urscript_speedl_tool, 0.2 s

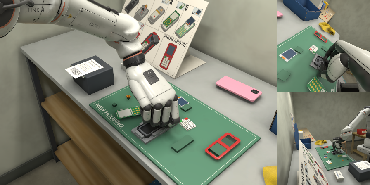R 56 579 627, 1 100 -1, 64 -2 -77, 6, tips 24 46 155, 25 85 157, 9 62 96, -14 59 86, -31 57 77. Camera 602, 0 60 80, 100 1 0

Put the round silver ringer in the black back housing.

speedl(in_tool([0.001, 0.003, -0.017, 0.00, 0.00, 0.00]), a=5)
rq_move(241)
set_thumb([0.000, 0.000, 0.000])
set_index([0.000, 0.000, 0.000])
set_middle([0.000, 0.000, 0.000])
set_ring([0.000, 0.000, 0.000])
set_little([0.000, 0.000, 0.000])
